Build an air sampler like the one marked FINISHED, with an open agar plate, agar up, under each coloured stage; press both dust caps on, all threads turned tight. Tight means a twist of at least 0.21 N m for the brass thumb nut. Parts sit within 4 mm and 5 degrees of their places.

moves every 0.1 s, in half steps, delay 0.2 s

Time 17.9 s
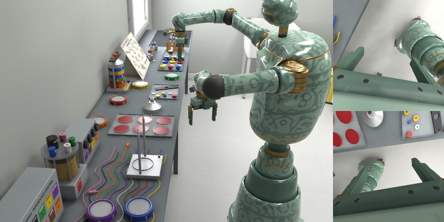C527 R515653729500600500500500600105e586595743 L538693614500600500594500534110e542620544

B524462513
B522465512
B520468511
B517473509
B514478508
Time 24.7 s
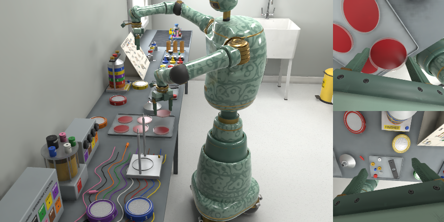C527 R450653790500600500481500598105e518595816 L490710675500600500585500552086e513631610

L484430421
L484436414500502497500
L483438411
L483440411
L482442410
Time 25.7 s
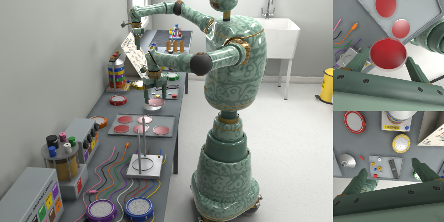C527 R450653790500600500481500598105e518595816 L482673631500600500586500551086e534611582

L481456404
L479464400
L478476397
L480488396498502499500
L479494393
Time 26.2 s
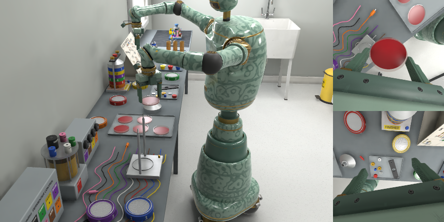C527 R450653790500600500481500598105e518595816 L476661606500600501586500550086e543608576

L480498396
L479500403
L483500415
L486500438
L490500463
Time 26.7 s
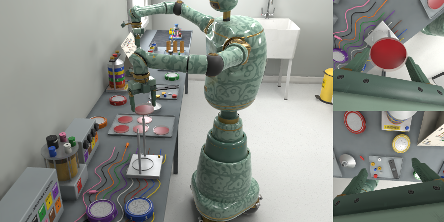C527 R450653790500600500481500598105e518595816 L471659578500600501587499550086e543610575

L495500484
hold
hold
hold
L501510496
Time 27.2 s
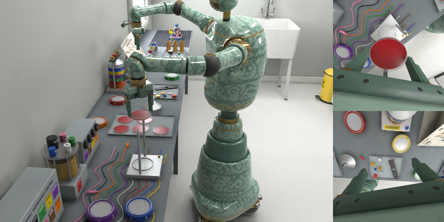C527 R450653790500600500481500598105e518595816 L469659568500600500587500549086e541611577

L502524491500498500500
L502542494
L502560497
L502580501e501528498
L502596501e497534500
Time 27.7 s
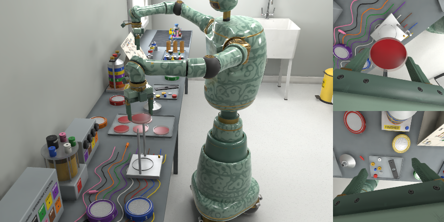C527 R450653790500600500481500598105e518595816 L469664567500600500586500550086e541613577

L502604501e495540504
L502606501502500501500e490544507
L502606501
L502604501
L502596501
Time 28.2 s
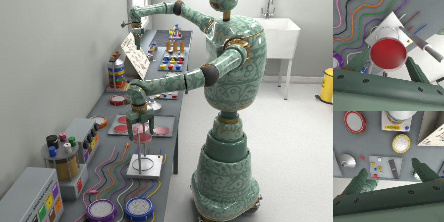C527 R450653790500600500481500598105e518595816 L469690567500600500586500550086e540623578

L500584500
L500562500
L502536501
L502514501
hold
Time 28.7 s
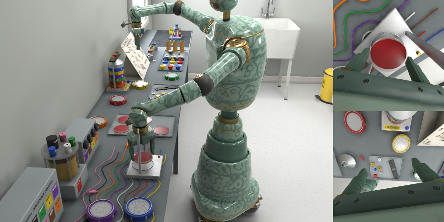C527 R450653790500600500481500598105e518595816 L469714567500600500586500551086e536635583

hold
hold
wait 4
L497508498
L496518495
L497522498
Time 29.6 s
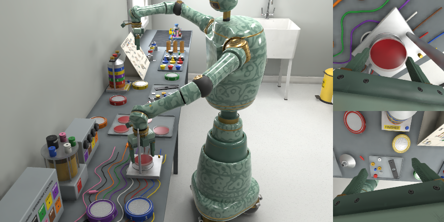C527 R450653790500600500481500598105e518595816 L469716567500600500586500551086e535636583

L500518500
hold
L501502498
hold
hold
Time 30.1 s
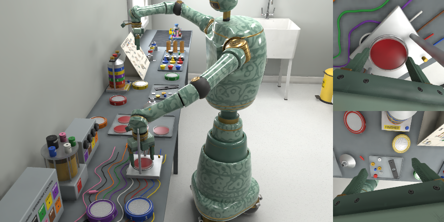C527 R450653790500600500481500598105e518595816 L469721566500600500586500551086e533639586

L500500500500500500511
hold
hold
L502498501
L502496501
L500484500
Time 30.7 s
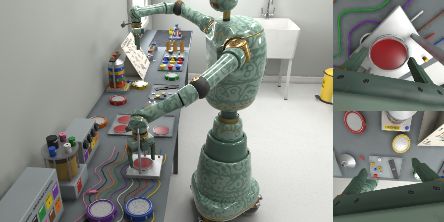C527 R450653790500600500481500598105e518595816 L468721566500600500586500551097e533639587

L500470500
L501442498
L503418500e520450470
L502398501e518442471
L502390501e518444476
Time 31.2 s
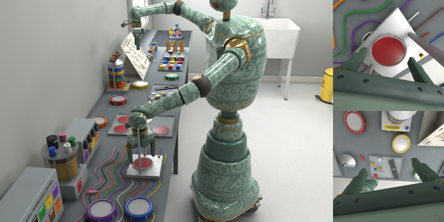C527 R450653790500600500481500598105e518595816 L468714566500600500586500551097e535636583

L500386500
L501386498
L501386498
L500388500
L499404504
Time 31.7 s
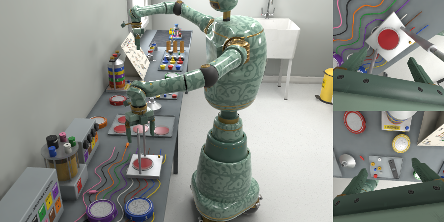C527 R450653790500600500481500598105e518595816 L468686566499600500586501550097e540621577

L500424507498496499508
L501450513498484499500
L503470517500468500500
L504482525500448500500
L505488534498432499500e504476501
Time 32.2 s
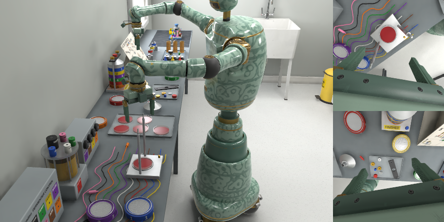C527 R450653790500600500481500598105e518595816 L469663568500600500584500555105e541612577

L504492542499426502500
L504498545499422502500
L505500544500422500500
L505500544500422500500
L505500541497428500500
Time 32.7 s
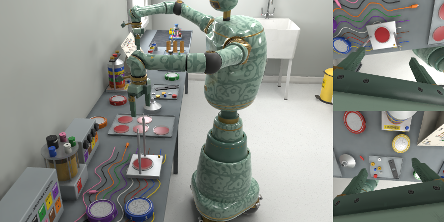C527 R450653790500600500481500598105e518595816 L469660577500600500538500592105e542607577

L504500538497434500500
L503498527500452500500
L503498517502470501500
L502498507500486500500
L503500502500496500500
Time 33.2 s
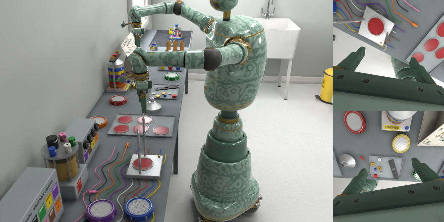C527 R450653790500600500481500598105e518595816 L470660587500600500478500598105e542604577

L502500501
hold
B500500499
B501501490
B504504474
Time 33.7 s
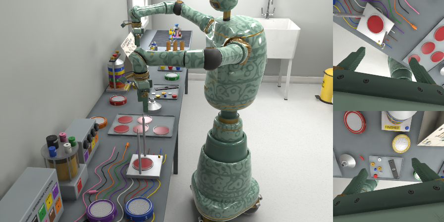C527 R450653790500600500481500598105e518595816 L470660588500600500472500596105e542604577

B507507457
B509508444
B510509437
B511510434
B510509438
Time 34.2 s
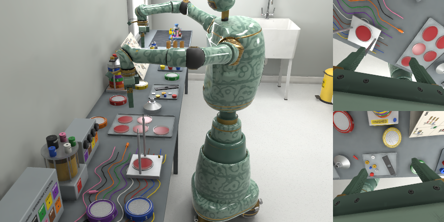C527 R461653805500600500495500600105e529595821 L452660603500600500485500599105e526604581

B508507449
B505505464
B503503481
B501502489
B502503482
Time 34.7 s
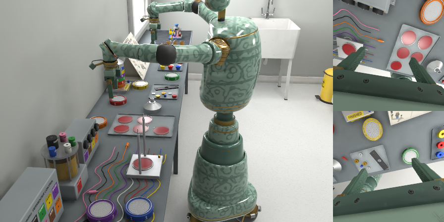C527 R478654824500600500513500599105e549595827 L432660626500600500504500600105e498604592

B503506464
B505509448
B506511438
B506512435
B506512435
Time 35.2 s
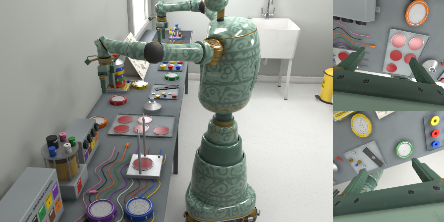C527 R492653833500600500525500597105e561595827 L422660643500600500516500599105e485604600

L501498498 B506511442
B505509453
B503506468
B501502485
hold
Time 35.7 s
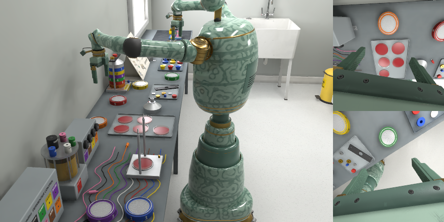C527 R518653844500600500545500589105e586595824 L410660673500600500537500593105e461604619

hold
hold
hold
L497512498
L492528497
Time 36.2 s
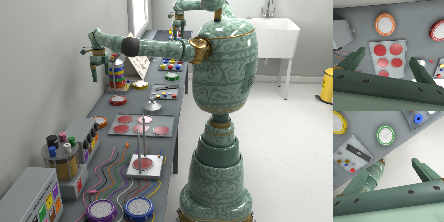C527 R520653845500600500546500589105e589595823 L410660675500600500538500593105e459604622

L484556495
L475580497
L469596495500498500500
L468604494
L470608493
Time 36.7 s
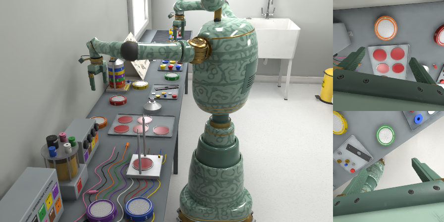C527 R520653845500600500546500589105e589595823 L405674674500600500538500593105e458609624

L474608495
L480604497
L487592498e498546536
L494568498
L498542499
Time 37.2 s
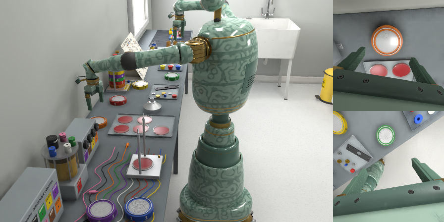C527 R520653845500600500546500589105e589595823 L398703673501600500537500593105e455624633

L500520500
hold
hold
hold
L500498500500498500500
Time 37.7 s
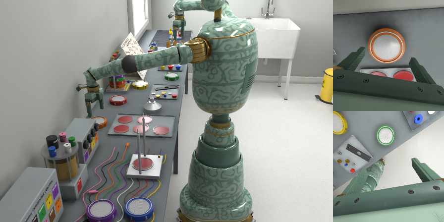C527 R520653845500600500546500589105e589595823 L398711673500600500537500593105e455630637

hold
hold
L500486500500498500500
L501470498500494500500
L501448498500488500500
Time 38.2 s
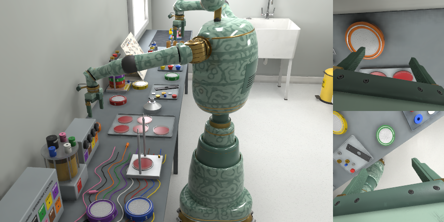C527 R520653845500600500546500589105e589595823 L398710673500600500536500593105e455630638

L502436497500484500500
L506446492500486500500
L516466482500488500500
L534484460500484500500
L551496438500480500500
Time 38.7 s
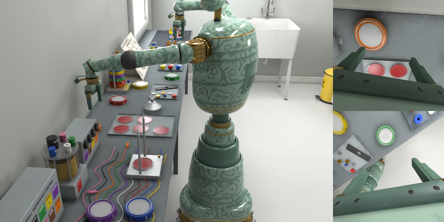C527 R520653845500600500546500589105e589595823 L398698672500600500525500597105e455623632

L559500429500478500500e530484408
L560500432500478500500e534484416
L548500448501484498500
L529498467501490498500
L515500483
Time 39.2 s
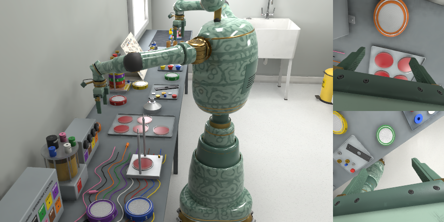C527 R520653845500600500546500589105e589595823 L411696656499600500507500600105e462618612

hold
hold
hold
B500501499
B497506489
B493516473
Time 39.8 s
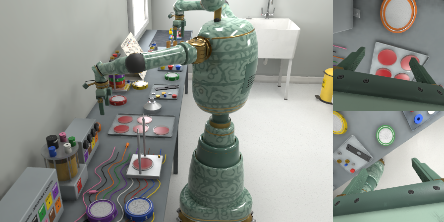C527 R520653845500600500546500589105e589595823 L414696653500600500504500600105e465618607

B490527457
B488533449
B488532450
B491526459
B494516474
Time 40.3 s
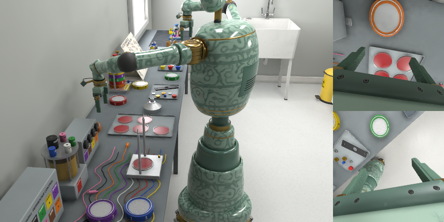C527 R535653840500600500556500583105e601595811 L409696661500600500516500599105e454618609

hold
hold
hold
hold
L500500497
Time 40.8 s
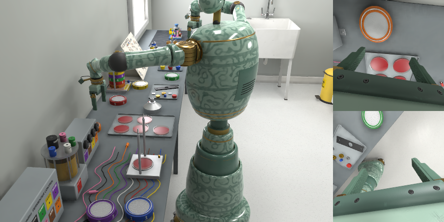C527 R546653835500600500563500578105e610595800 L405696667500600500524500597105e446618612

hold
hold
hold
L490500493
L476500482
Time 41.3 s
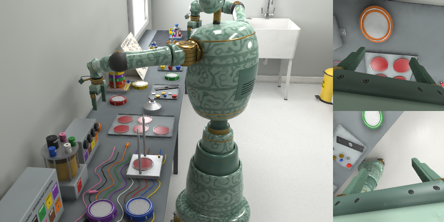C527 R546653835500600500562500578105e609595800 L405696667500600500524500597105e446618612

L456498468
L444500459
L448510462
L461524472
L481546486
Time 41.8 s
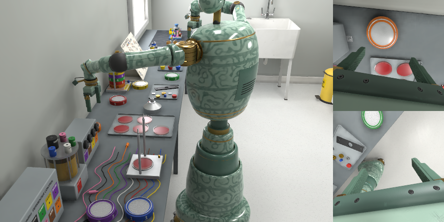C527 R546653835500600500562500578105e609595800 L397697661500600500524499597105e446619612

L494560495
L500554500
L500536500
L501518498500500500500
hold
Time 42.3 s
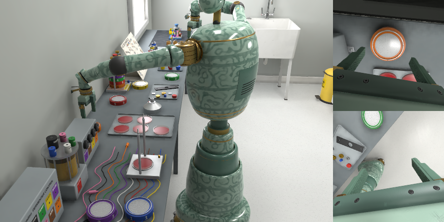C527 R546653835500600500562500578105e610595800 L391708657500600500524500597105e445625617

hold
hold
L500514500
L501528498
L501538498
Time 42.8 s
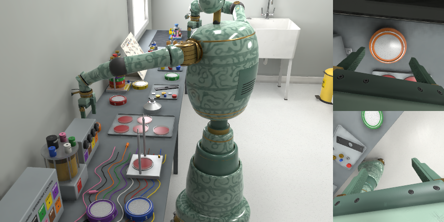C527 R546653835500600500562500578105e609595800 L391711657500600500523500597105e445626618

L501542498
L500536500
L500526500
hold
L501502498
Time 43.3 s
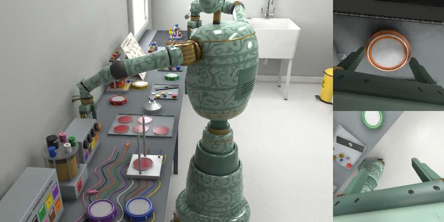C527 R546653835500600500562500578105e609595800 L391721657500600500523500597105e444631622

hold
L501500498500500500483
hold
hold
hold
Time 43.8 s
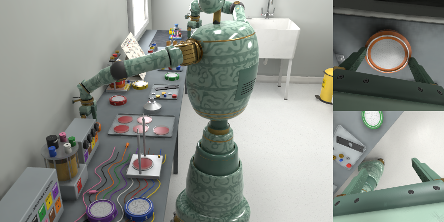C527 R546653835500600500562500578105e609595800 L391722657500600500523500597096e444632622

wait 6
L500488500500502500500
L502472501500504500500e498478493
L502446504500510500500
L504426508500516500500
L509424514500526500500
L512428524501536498500
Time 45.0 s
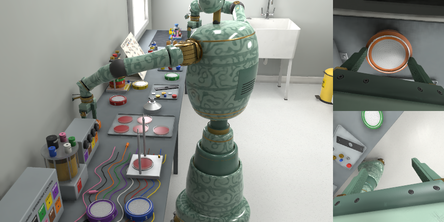C527 R546653835500600500562500578105e609595800 L391717657500600500527500596096e444628620

L517430535501548498500
L522430541501552498500
L520442537500544500500
L516458529500534500500
L514468525500528500500
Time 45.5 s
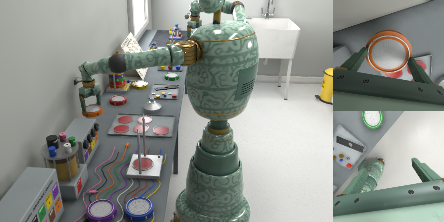C527 R546653835500600500562500578105e609595800 L395697665500600500559500580096e445620616

L513470527501528498500
L520464537500536497500
L528454550498546499500
L534442565500556500500e493472530
L540434571501564498500
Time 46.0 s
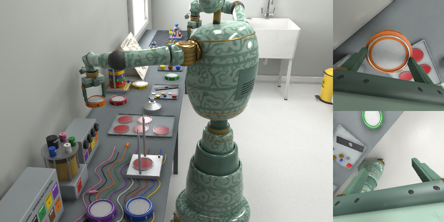C527 R546653835500600500562500578105e609595800 L400688673500600500581500558096e444618617

L540430574501568498500
L539432576501570498500
L539434576501568498500
L540432574500568500500
L536436569500564500500
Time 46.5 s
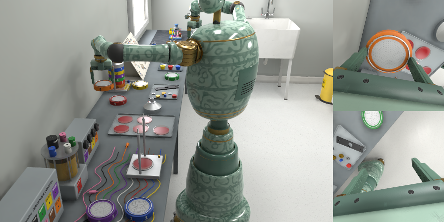C527 R546653835500600500562500578105e609595800 L410671692500600500600500503096e442611627

L532442561501556498500
L522460544501538498500
L515476526500524500500
L508488513500512500500
hold
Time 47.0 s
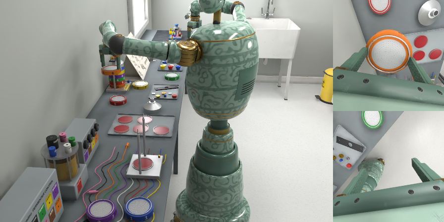C527 R546653835500600500562500578105e609595800 L419656709500600500587500452096e442606640

hold
L501498498
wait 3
L502496497
hold
L501498498
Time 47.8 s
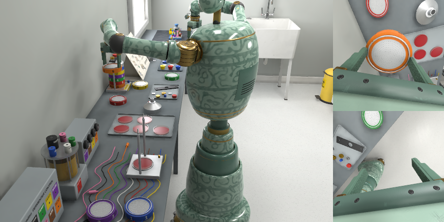C527 R546653835500600500562500578105e609595800 L420655710500600500585500447096e442605642

hold
hold
B500500502
B500499508
B500499517
B500498527
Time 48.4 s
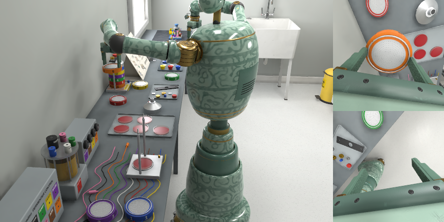C527 R545653835500600500562500578105e609595801 L420655710500600500585500447096e443605641

B501498536
B501497544
B501497551
B500496558
B500495565
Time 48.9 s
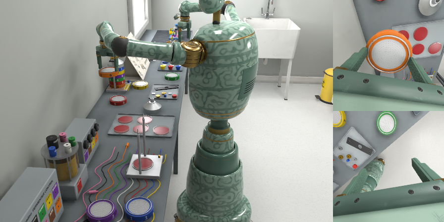C527 R525653831500600500552500586105e596595805 L417655691500600500591500458096e447605628

B501495570
B501495574
B501495579
B501495582
B501495582
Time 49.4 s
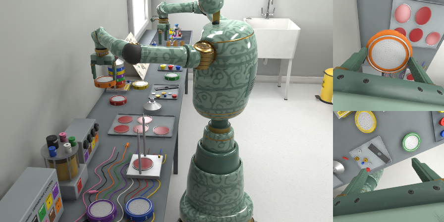C527 R488654817500600500528500596105e564595809 L418655654500600500599500483096e463605601

B501494583
B501494583
B501495581
B501495577
B501495574
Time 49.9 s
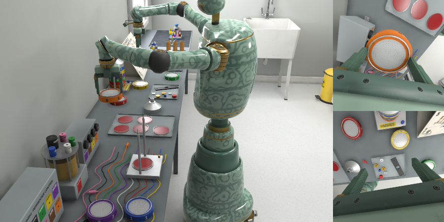C527 R449653787500600500498500600105e524595803 L433655611500600500599500514096e491605574

B501495570
B501496564
B501496558
B501496550
B501497542
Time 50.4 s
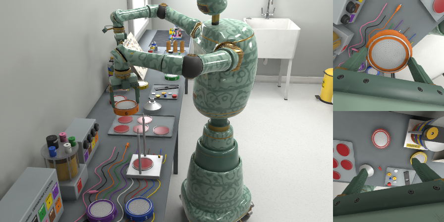C527 R425653754500600500472500596105e492595788 L454655579500600500592500539096e521605559

B500498534
B500498526
B500499517
hold
hold
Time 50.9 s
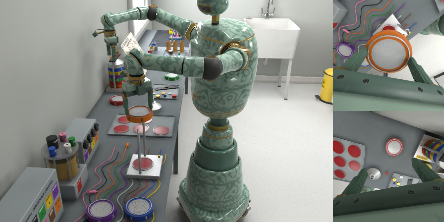C527 R416653735500600501460500591105e477595776 L469655565500600500586500551096e539605554

hold
hold
hold
R502510504 L499508504
R502526507500502500500 L498522509500502500500
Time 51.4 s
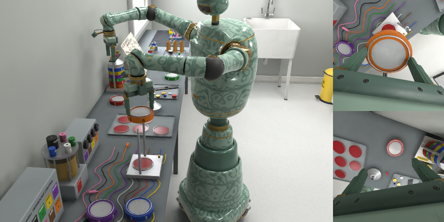C527 R416653734500600500459500591105e475595775 L469655565500600500586500551096e541605554

R502550514500504500500 L500540510
R503572520500506500500 L500556507500502500500
R504588525500506500500 L502578504
R503598527500506500500 L503594502
R503602527499508502500 L504602501
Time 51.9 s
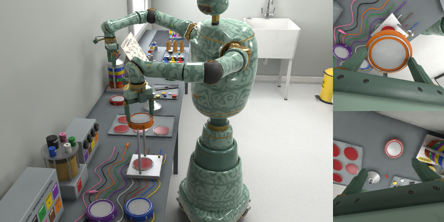C527 R416666737500600500462500593105e475600777 L469665567500600500586500550096e540610554

R504602525499508502500 L502604501
R504602525500508500500e496536499 L502602501
R503602522500508500500 L502602501
R501594516500506503500 L502596501
R501582508500504503500 L502584501
